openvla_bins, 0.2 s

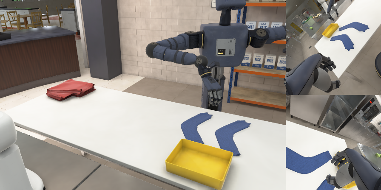R 381 33 1300, 4 91 41, 46 34 -82, 38, tips 15 20 124, 21 73 125, 4 73 125, -12 73 122, -28 76 109. L 871 -70 1443, 3 91 40, 76 -29 59, 37, tips 14 -21 125, 21 -73 126, 4 -73 125, -13 -74 121, -27 -75 109. Base. Camera 783, -4 -91 -41

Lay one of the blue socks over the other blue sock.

128 128 128 128 128 128 99 128 128 128 128 128 128 128 128 128 128 128 128 128 128 128 129 128 128 128 128 128 98 128 128 128 128 128 128 128 128 128 128 128 128 128 128 128 128 128 118
